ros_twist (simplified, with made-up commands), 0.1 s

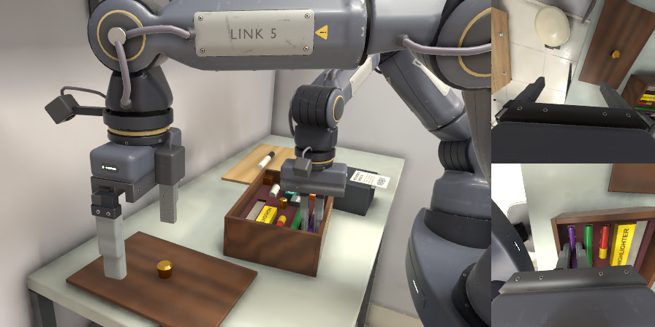R 387 90 70, -7 0 -100, 100 -4 -7, 11. L 562 379 177, 0 0 -100, 0 -100 0, 110. Base. Camera 361 717 416, 23 -91 -35, -96 -26 5

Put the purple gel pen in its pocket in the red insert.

right_twist: {linear: {x: 0.007, y: -0.001, z: 0.001}, angular: {x: 0.00, y: 0.00, z: 0.00}}
right_gripper: {position: 0.026}
left_twist: {linear: {x: 0.000, y: 0.000, z: 0.000}, angular: {x: 0.00, y: 0.00, z: 0.00}}
left_gripper: {position: 0.110}
cmd_vel: {linear: {x: 0.000, y: 0.000}, angular: {z: 0.00}}
